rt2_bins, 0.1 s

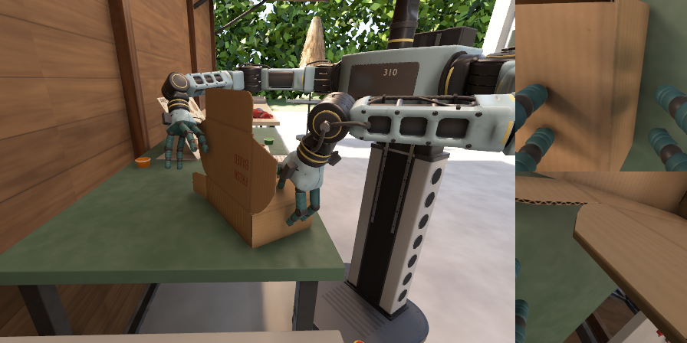R 595 -218 920, 10 59 -80, -38 77 52, 112, tips 18 -66 131, 19 66 131, -19 66 131, -19 -66 131. L 455 57 871, 2 -46 -89, -3 89 -46, 76, tips 19 46 131, 19 -46 131, -19 -45 130, -19 46 131. Base. Camera 760 442 1122, -48 -80 -35, -86 51 1

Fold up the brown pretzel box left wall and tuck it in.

0 128 128 128 128 128 128 0 128 128 128 128 128 128 128 128 128 128 128 128 128 126 126 131 128 127 103 128 124 123 128 133 122 128 134 121 128 122 122 128 128 128
